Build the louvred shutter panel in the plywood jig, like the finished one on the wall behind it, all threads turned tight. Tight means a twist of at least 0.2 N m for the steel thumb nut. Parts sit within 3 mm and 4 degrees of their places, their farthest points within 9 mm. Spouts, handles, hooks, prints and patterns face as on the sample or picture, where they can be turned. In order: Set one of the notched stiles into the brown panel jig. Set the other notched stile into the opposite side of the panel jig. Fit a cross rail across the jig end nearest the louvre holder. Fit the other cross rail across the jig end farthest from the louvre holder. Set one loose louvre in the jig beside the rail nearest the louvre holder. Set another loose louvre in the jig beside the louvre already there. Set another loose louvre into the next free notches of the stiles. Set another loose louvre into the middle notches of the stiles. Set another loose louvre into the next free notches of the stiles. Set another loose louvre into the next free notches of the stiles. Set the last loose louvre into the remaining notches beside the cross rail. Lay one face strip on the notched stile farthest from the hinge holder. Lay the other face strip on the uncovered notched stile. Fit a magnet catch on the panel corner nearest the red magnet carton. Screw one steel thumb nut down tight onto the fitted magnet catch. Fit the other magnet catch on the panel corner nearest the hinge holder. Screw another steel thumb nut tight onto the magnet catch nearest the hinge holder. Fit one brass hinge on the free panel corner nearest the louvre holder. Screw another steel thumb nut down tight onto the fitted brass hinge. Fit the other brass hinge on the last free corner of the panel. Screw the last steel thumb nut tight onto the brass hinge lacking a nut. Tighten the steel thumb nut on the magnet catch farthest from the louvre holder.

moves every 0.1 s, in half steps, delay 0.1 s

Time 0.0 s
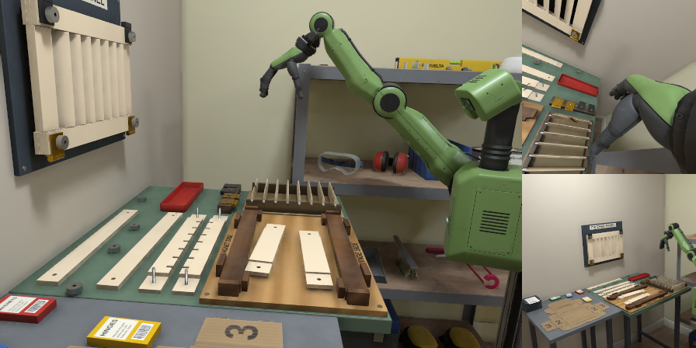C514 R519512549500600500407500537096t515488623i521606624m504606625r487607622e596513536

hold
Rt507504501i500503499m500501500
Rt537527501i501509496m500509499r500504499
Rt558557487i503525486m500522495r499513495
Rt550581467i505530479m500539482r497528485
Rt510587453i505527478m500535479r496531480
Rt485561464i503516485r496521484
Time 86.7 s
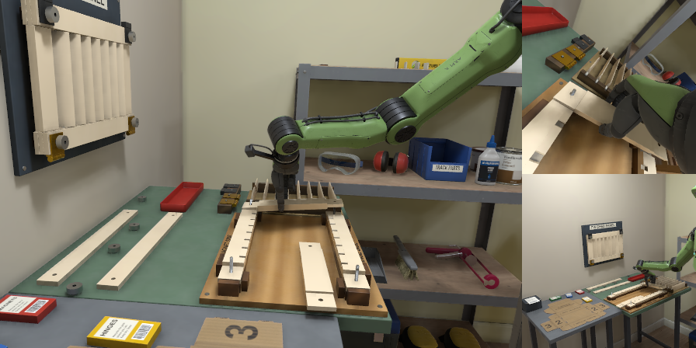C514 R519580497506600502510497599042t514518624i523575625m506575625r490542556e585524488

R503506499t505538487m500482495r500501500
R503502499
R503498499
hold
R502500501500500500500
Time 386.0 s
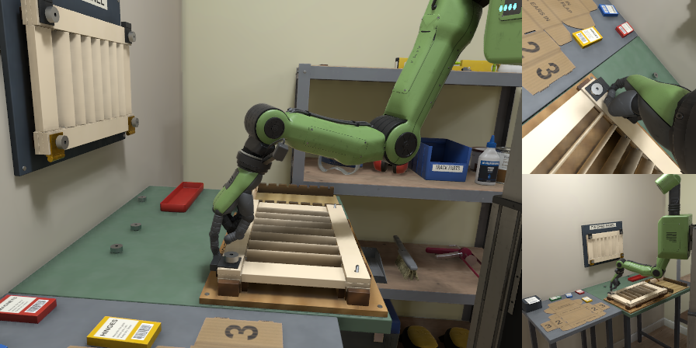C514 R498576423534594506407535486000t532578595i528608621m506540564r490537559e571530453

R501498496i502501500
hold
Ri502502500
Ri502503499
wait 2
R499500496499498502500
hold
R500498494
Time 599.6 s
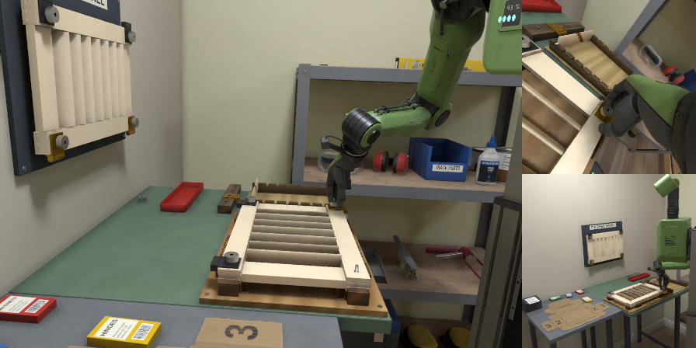C514 R555576492501600495494505600038t515520625i524575625m506572625r490540566e615517513

R510498495500502500500i500497500
R512500495498504499500i499495500m501504501
R514500494i499494500
R514500494498504499500i498493500m501505502
R511500491i499492500m500502501
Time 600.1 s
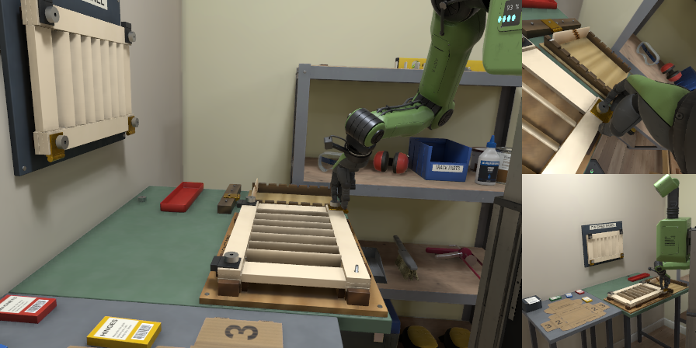C514 R558576492502600495496505600039t515520625i524578626m506571625r490540566e617516512

R506498489498504499500i499492499m500501500
R502498486498504499500i499492499
R499498485498504499500i499492498
R499498485498504499500
R499500485498504499500i500493498
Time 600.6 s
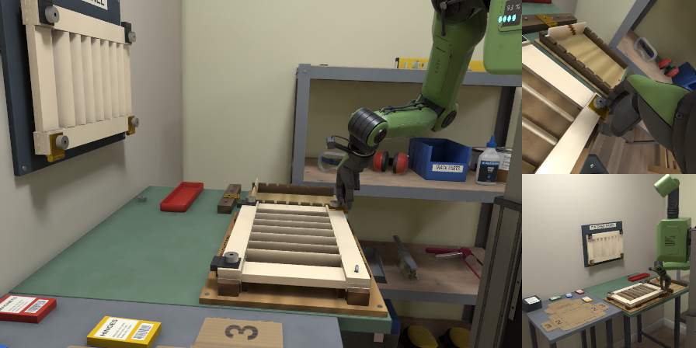C514 R560576490503600493500507600038t515521625i523574626m506573625r490540566e618518510

R494498486498502499500
R489498488497500501500i501496499
R489500490i501498500
R489500490i502502501
R486500491498498499500i502503501
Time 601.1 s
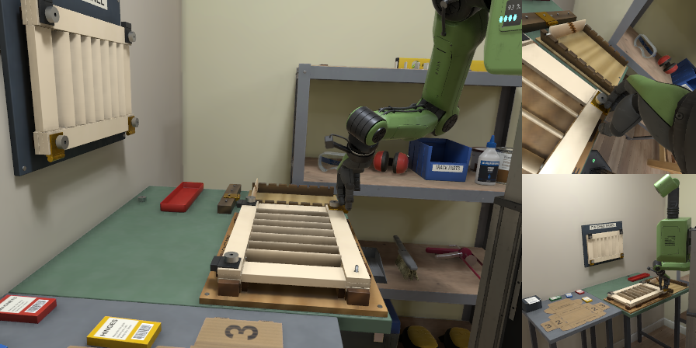C514 R559575487503600492502508600034t515521625i522567624m506573625r490540566e617520508

R484502491i502505501
R483502493i502507501
R484500497499498502500i502508501
R485500500i502508501
R485502500500498500500i502509501
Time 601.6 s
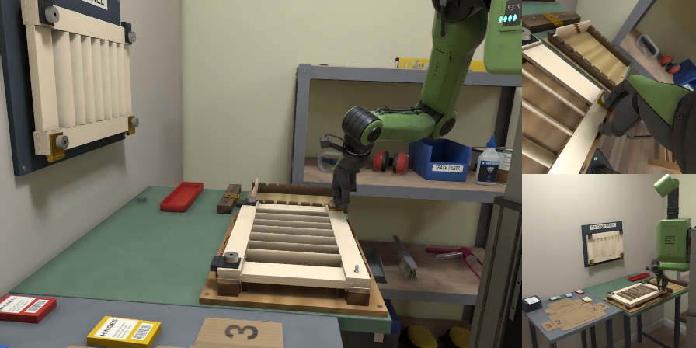C514 R556575485503600490501510600035t515521625i523568624m506573625r490540566e615522506

R485502500500498500500i502509502
R485502500500496500500i502510502
R485502501i501510501m500503501
R486502504
R486502504m501505502
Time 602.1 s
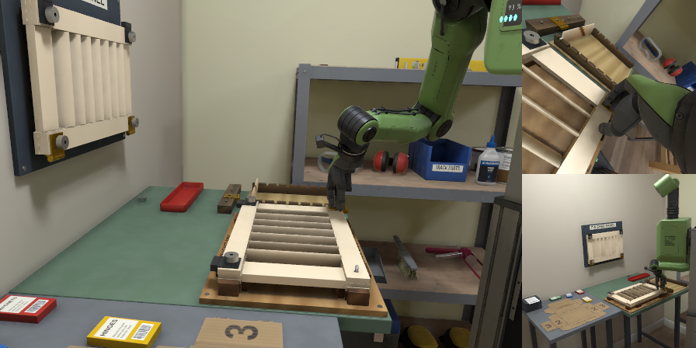C514 R553575484503599490499510600036t515521625i525574626m506570624r490540566e613523505

R486502504i500501500m501507502
R486504504500498500500i499497500m501508502
R486504504i499495500m501509503
R489504507501496503500i499495500m501510503
R492504512m501510503
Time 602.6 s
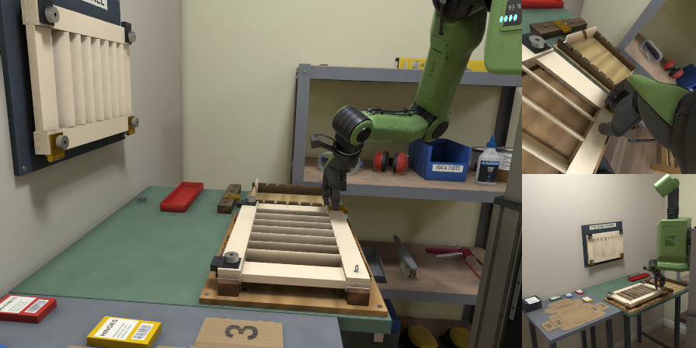C514 R550575485503600491499509600037t515521625i524576626m506569624r490540566e611524505

R496504513502496501500m501511503
R496504513502496501500m501513503
R497504516502496501500m501513503
R501504515m501514503
R506504514503498499500m500514502
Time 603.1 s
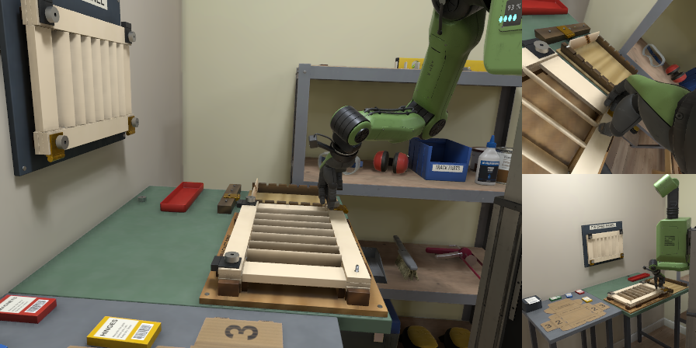C514 R548575487502600493495507600036t515521625i524573626m507570625r490540566e610522507

R510504514503498499500
R514504515m499515502
R516504516503500499500
R501502498498502499500
Rm498511502
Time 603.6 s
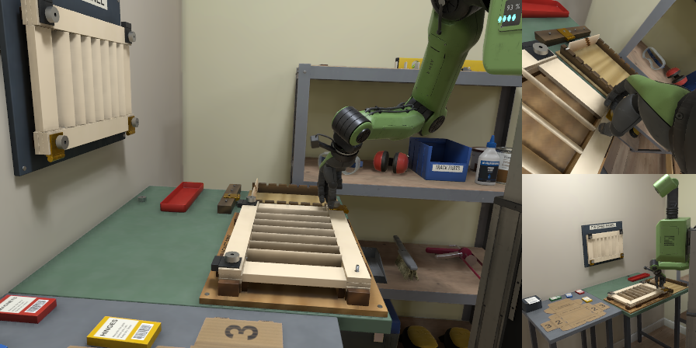C514 R549575490501600495493505600038t515521625i524573626m508575625r490540566e611520510

Rm499494500
Rm500489499
Rm500490498
R500500500m500492498
R498502499m500493498
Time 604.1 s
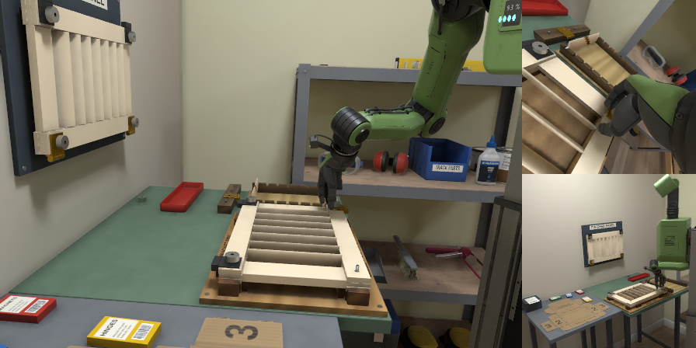C514 R548575489502600494494506600041t515520625i524573626m506579627r490540566e610521508

R492500499500498500500m500492498
R487500500
R491500501502500501500
R501500509502500501500m500502501
R514500523504496501500
